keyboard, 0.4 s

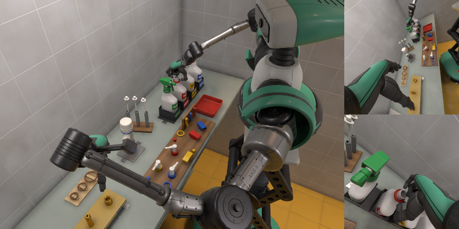R 16 827 1194, 4 100 0, -88 4 47, 29, tips 16 16 107, 16 78 107, 6 44 74, -10 40 63, -22 40 57. L -186 564 419, 0 100 0, 11 0 -99, 96, tips 15 12 123, 21 -106 124, 4 -106 125, -13 -107 122, -28 -104 102. Base. Camera 1823, -1 67 74, 100 2 0

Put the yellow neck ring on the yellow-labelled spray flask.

R> a10 r47 s25 x2 thumb 0 2 0 index 0 -1 1 middle 0 0 -3 ring 0 0 3 little 0 -1 1
